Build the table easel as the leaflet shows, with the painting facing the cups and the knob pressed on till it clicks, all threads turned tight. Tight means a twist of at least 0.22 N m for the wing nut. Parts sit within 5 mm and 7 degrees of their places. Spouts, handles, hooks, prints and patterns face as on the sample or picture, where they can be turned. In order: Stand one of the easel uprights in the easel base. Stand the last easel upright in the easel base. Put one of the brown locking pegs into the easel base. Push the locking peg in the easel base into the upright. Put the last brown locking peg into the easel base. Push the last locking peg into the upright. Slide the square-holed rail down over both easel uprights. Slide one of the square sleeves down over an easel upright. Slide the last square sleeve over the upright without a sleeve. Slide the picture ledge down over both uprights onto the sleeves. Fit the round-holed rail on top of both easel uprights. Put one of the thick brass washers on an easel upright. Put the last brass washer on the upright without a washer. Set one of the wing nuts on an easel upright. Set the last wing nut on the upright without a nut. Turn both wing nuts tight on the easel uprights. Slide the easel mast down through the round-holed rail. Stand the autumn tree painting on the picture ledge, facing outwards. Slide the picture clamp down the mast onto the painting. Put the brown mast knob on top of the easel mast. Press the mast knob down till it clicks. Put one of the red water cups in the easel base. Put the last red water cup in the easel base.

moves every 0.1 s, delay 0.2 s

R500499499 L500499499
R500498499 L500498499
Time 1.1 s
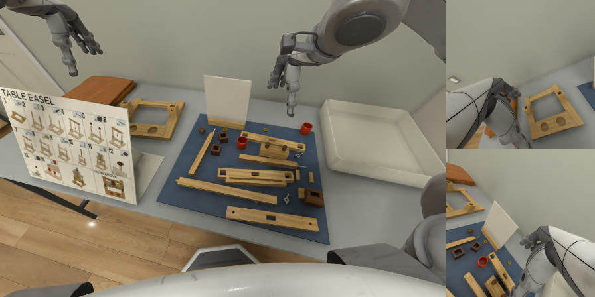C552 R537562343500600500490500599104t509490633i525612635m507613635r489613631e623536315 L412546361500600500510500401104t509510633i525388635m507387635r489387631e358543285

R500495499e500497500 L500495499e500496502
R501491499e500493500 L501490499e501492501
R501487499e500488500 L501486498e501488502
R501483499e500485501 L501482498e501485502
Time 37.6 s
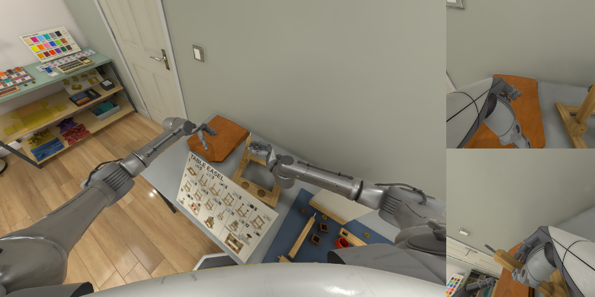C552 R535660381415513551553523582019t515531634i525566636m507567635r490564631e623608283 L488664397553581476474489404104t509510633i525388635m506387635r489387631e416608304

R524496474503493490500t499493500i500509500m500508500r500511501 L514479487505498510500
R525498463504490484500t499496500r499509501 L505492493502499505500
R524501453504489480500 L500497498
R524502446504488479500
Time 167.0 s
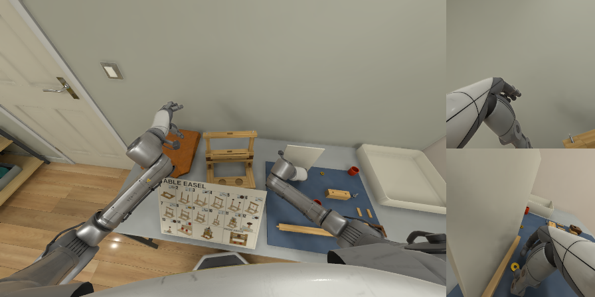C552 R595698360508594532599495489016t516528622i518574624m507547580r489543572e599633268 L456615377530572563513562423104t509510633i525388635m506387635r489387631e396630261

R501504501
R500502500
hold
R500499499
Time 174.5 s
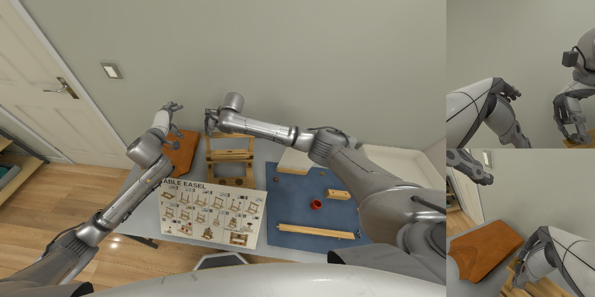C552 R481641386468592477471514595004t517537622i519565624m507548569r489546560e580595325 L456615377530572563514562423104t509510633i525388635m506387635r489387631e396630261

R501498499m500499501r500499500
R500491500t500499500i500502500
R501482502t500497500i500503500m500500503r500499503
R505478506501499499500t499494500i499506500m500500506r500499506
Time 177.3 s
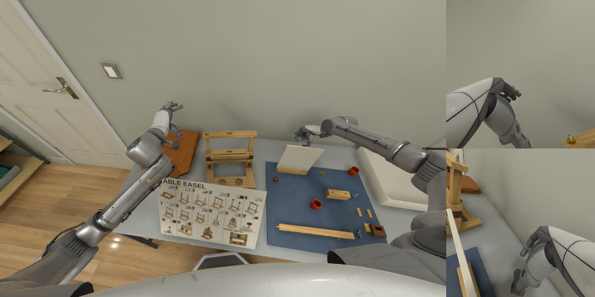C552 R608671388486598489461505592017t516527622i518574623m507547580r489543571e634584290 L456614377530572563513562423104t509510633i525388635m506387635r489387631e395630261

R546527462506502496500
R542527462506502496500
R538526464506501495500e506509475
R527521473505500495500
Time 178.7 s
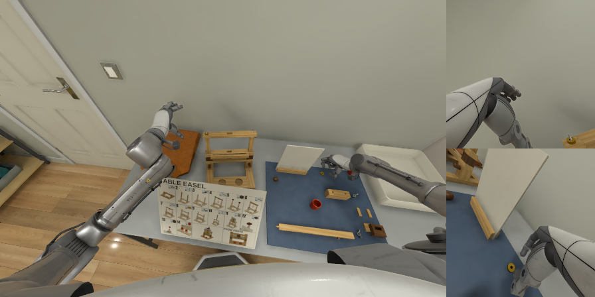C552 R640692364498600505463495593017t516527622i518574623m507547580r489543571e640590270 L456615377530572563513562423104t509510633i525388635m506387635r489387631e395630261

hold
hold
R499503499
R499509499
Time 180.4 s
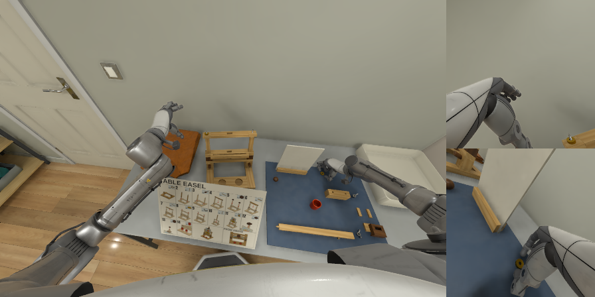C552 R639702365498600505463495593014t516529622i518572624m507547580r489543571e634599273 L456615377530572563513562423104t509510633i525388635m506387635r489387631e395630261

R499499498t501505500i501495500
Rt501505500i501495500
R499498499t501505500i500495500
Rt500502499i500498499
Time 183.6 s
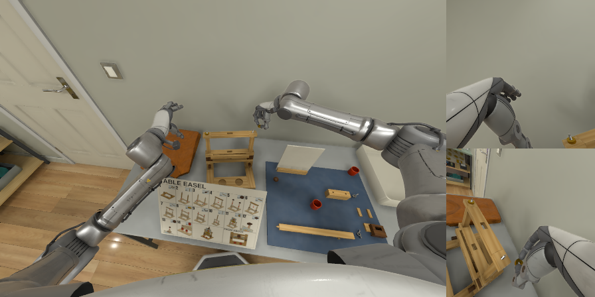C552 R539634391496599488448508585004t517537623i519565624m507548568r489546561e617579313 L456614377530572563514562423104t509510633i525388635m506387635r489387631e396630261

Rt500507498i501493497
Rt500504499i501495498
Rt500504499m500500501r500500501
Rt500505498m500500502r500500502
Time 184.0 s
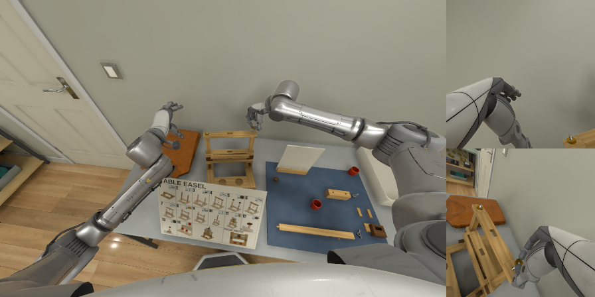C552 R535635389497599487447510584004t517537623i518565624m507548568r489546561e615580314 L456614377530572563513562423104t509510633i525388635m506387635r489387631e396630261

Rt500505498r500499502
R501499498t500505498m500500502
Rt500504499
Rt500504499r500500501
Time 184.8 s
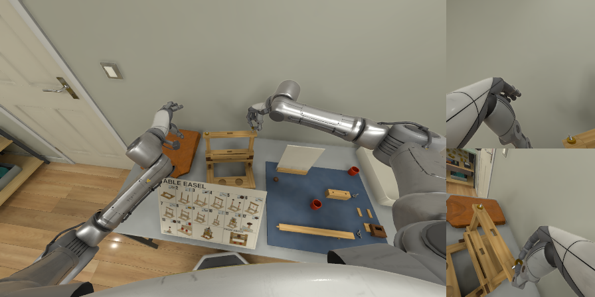C552 R536635389497599487447510584004t517537623i519565624m507548571r489545563e616580314 L456614377530572563513562423104t509510633i525388635m506387635r489387631e396630261

R499504499t500505498
R499505499t500504498
R500505499t500504499
R500505498t500505499
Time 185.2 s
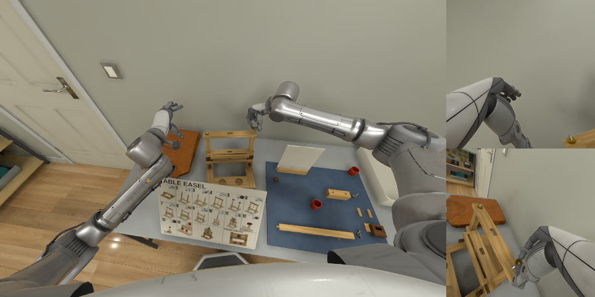C552 R535636389497599487447510584004t517537623i519565624m507548571r489545563e616581314 L456614377530572563513562423104t509510633i525388635m506387635r489387631e396630261

R499506497t500505499
R499507497t500505498
R499507497t500505498
R500504498t500505498
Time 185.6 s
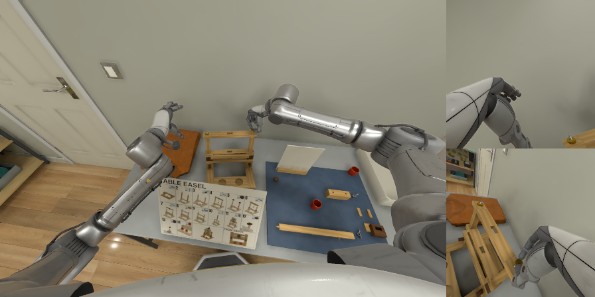C552 R535639389497599487447510584004t517537623i519565624m507548571r489545563e615583313 L456614377530572563513562423104t509510633i525388635m506387635r489387631e396630261

R500501498t500505498
R500499499t500505498
Rt500505498
Rt500505499
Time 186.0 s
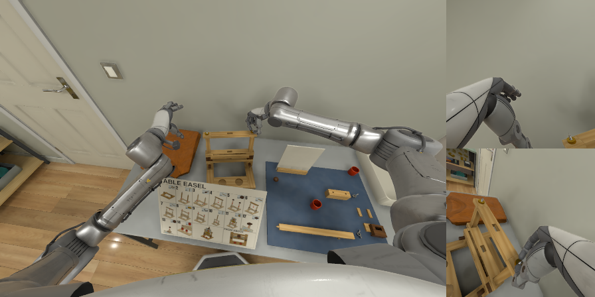C552 R535641388497599487447510584004t517537623i519565624m507548571r489545563e615584313 L456614377530572563513562423104t509510633i525388635m506387635r489387631e396630261

Rt500502499i500498499
Rt500500499i500500501
Rt500499500i500501500
Ri500501500
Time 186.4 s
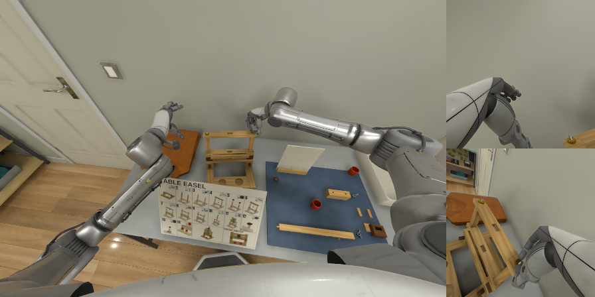C552 R535641389497599487447510584004t517537623i519565624m507548571r489545563e615584313 L456614377530572563513562423104t509510633i525388635m506387635r489387631e396630261

R500495499t500498500i500502499m500500501r500500501
R500488500t499495500i499505500m500499505r500499504
R499483502t499492500i499508500m500499506r500499505
R499482502i499506500m500500506r500499505
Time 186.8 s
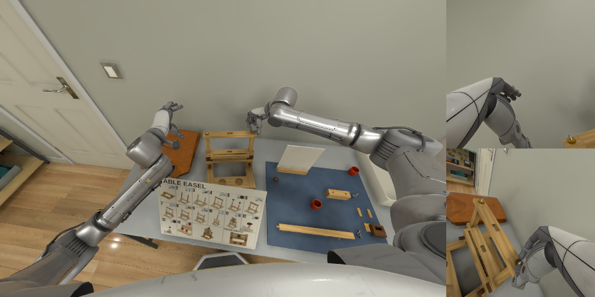C552 R536640389497599487447510584006t517535622i519567624m507548572r489545564e615583313 L456614377530572563513562423104t509510633i525388635m506387635r489387631e396630261

R499486501m500500504r500499504
R499492500
R500497499m500500502
hold
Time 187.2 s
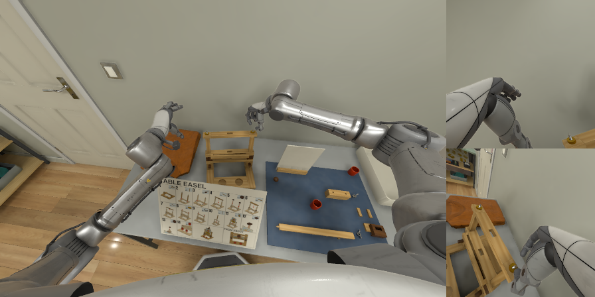C552 R535634390497599487447510584016t516528623i518574624m507547579r489544570e615580314 L456614377530572563513562423104t509510633i525388635m506387635r489387631e396630261

hold
Rt500499500i500501501
Rt498493506i498510507
Rt496480512i498524512
Rt494469510i499529509
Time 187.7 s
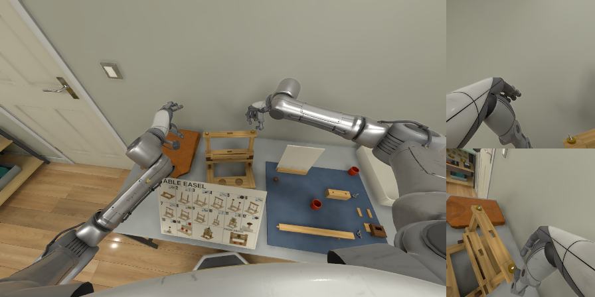C552 R535634390497599487447510584018t516527623i517575625m507547580r489543571e616580314 L456614377530572563513562423104t509510633i525388635m506387635r489387631e396630261

Rt495472504i501523503
Ri501514498
Rt499492498
Ri500503499
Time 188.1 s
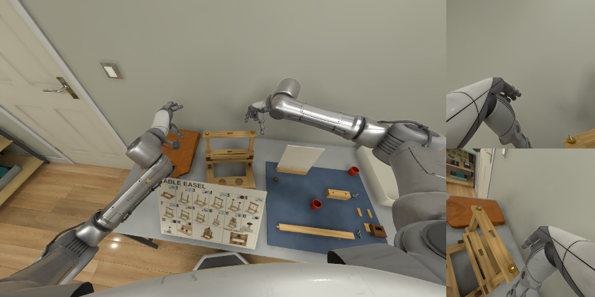C552 R535634390497599487447510584069t509494634i516609635m507547580r489543571e616580314 L456614377530572563513562423104t509510633i525388635m506387635r489387631e396630261

hold
hold
Rt500499500
R501498498500499500500t501506501i500493501
R508496497500497501500t501510501i500490501
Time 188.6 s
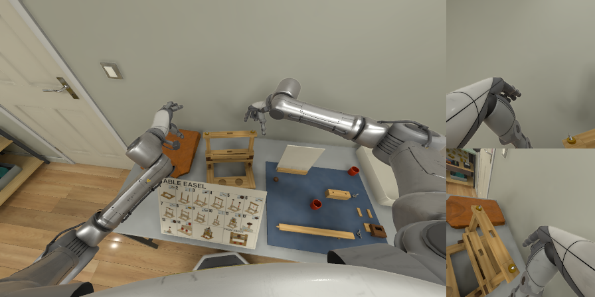C552 R535634390497599487447510584074t509490633i516612634m507547580r489543571e616580314 L456614377530572563513562423104t509510633i525388635m506387635r489387631e396630261

R520494494500494501500t502512501i500488501
R537493487499492502500t502511500i500489500
R551493481499492504500t502510500i500489500
R559495475498493504500t502510500i500490500e538475467
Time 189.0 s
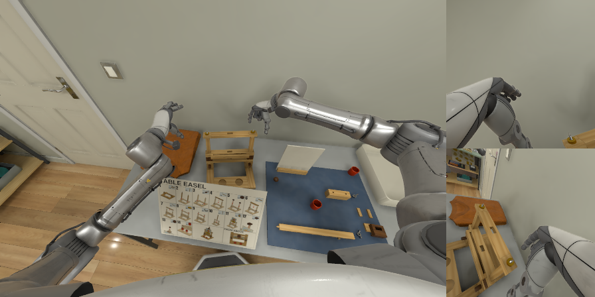C552 R544632387497599486440509580054t511503634i516598635m507547580r489543571e622576310 L456615377530572563514562423104t509510633i525388635m506387635r489387631e396630261

R560498471498493503500t502511500i500490500
R558501469499494503500t502511500i500489500
R556505467499494503500t502510500i500489500
R555507464499494502500t501508500i500489500
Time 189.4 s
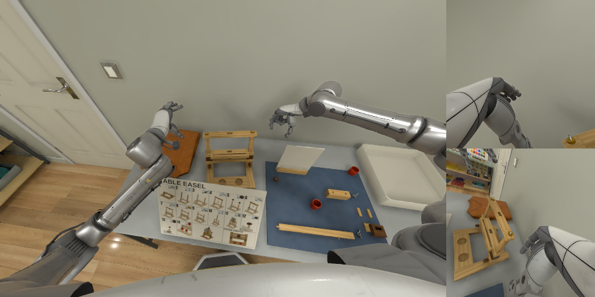C552 R565631378494599485433507574036t513514634i516587635m507547580r489543571e634568299 L456614377530572563513562423104t509510633i525388635m506387635r489387631e395630261

R553510462499495501500t501507500i500489500
R552513460500495501500t501507500i500490500
R550515459500495501500t501508500i500495500
R548518458500495501500t500499500
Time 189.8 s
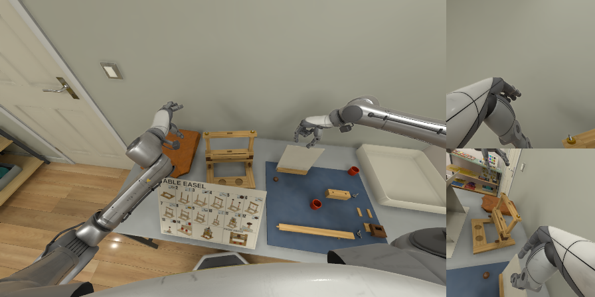C552 R588635363492598484427505568019t514525634i516573636m507547580r489543571e645558281 L456614377530572563513562423104t509510633i525388635m506387635r489387631e395630261

R545520457501495500500t500504499i501493498m500500498r500500499
R544522456501495499500t500501500i500498500m500499500r500500501
R542523456501494499500t501504500
R540525455502494500500m500500501r500500501e503491481
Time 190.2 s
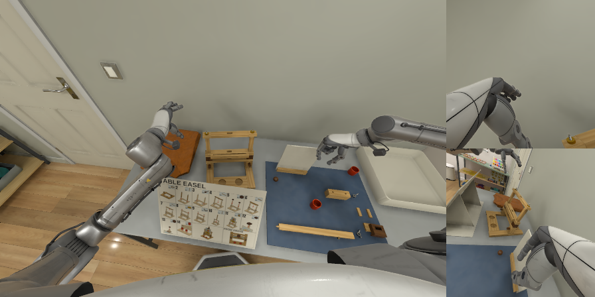C552 R608643346492599486422503563011t515529634i517566635m507547579r489543571e650550267 L456614377530572563513562423104t509510633i525388635m506387635r489387631e395630261

R539526455502494499500t500500501i500499500
R538528455502494499500t500505499i501494498m500500499r500500499
R535530454503494499500t500501500i500501500m499500500
R534532453503494498500t500502500
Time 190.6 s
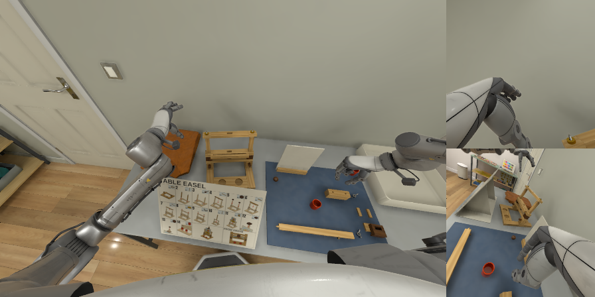C552 R625654327494599488418502557010t515531634i517566635m507547580r489543572e652545258 L456614377530572563513562423104t509510633i525388635m506387635r489387631e395630261

R533533453503493498500i499504501
R530535454504492498500r500500501
R528537455504491498500e500526481
R524538458504490497500e499531484
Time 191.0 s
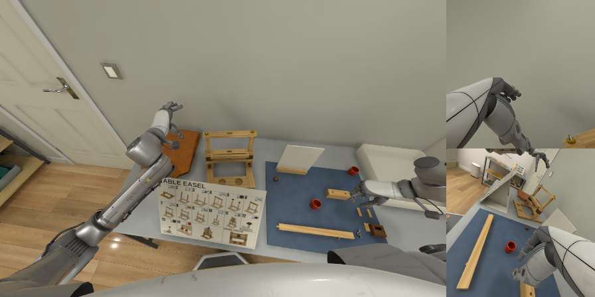C552 R640668308496600493413500549007t516533634i517567635m506547580r489543571e653550250 L456614377530572563513562423104t509510633i525388635m506387635r489387631e395630262

R520537464504490497500e497531485
R512529476503491498500e497529492
R506518487502492499500
R501508495
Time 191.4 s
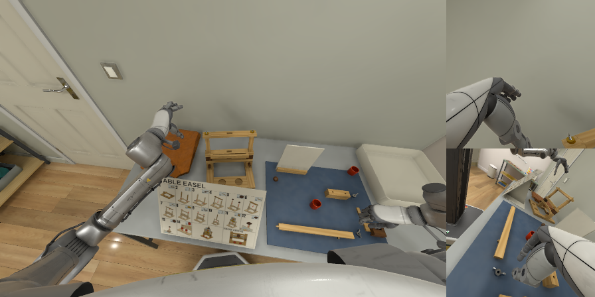C552 R650686292500600499406500535007t516534634i517567635m506547580r489543572e652565242 L456614377530572563513562423104t509510633i525388635m506387635r489387631e395630262

hold
R498499499
hold
R499500499
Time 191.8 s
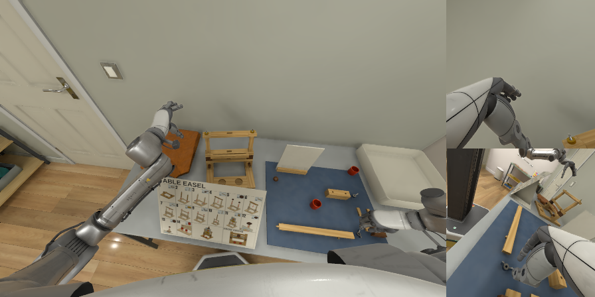C552 R651688291500600500405500531007t516534634i517567635m506547580r489543572e652568241 L456614377530572563513562423104t509510633i525388635m506387635r489387631e395630262

R500504499
R499509500
R499514500
R499516500
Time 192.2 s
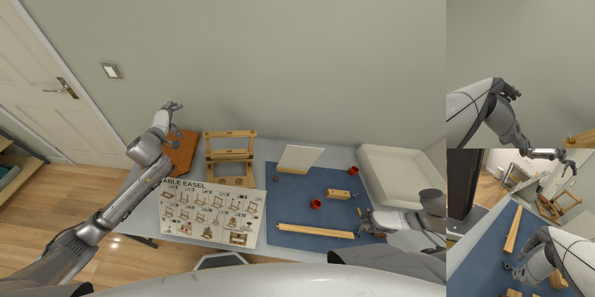C552 R651690291500600500405500531007t516534634i517567635m506547580r489543572e651570241 L456614377530572563513562423104t509510633i525388635m506387635r489387631e395630262

R499514499
R499509500
R499506499
R499505499
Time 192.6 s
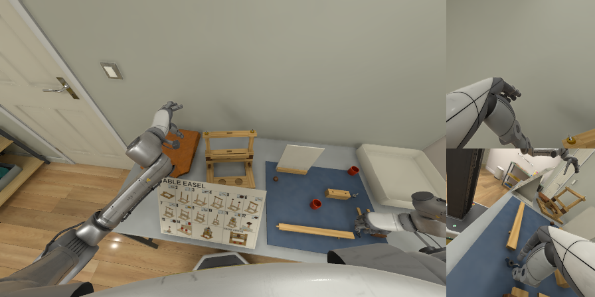C552 R651696291500600500405500531007t516534634i517567635m506547580r489543572e650577242 L456614377530572563513562423104t509510633i525388635m506387635r489387631e395630262

hold
hold
hold
Ri499500500
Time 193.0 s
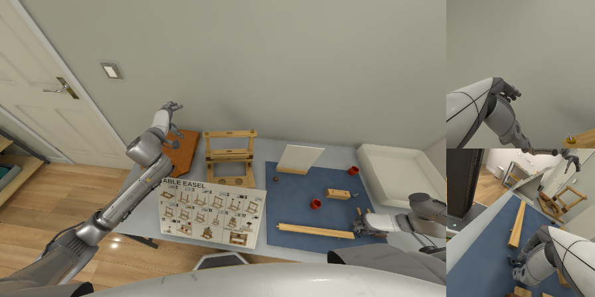C552 R651698291500600500405500531007t516534634i517567635m506547580r489543572e649579242 L456614377530572563513562423104t509510633i525388635m506387635r489387631e395630262

R500498499t500504500i500496500
Rt501505500
R499498499i501495500
Rt501504500i501495500
Rt501504500i501495500
Ri500495500
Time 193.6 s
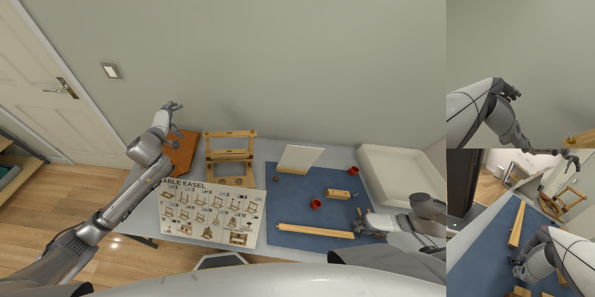C552 R651698291500600500405500531000t517538634i517562636m506547580r489543572e649578242 L456614377530572563513562423104t509510633i525388635m506387635r489387631e395630262

Rt500504500i500495500
Rt500501499i500498499
Rt500505498i501494497m501500498r500500498
R499498499t501508497i502492496m501500496r500500497
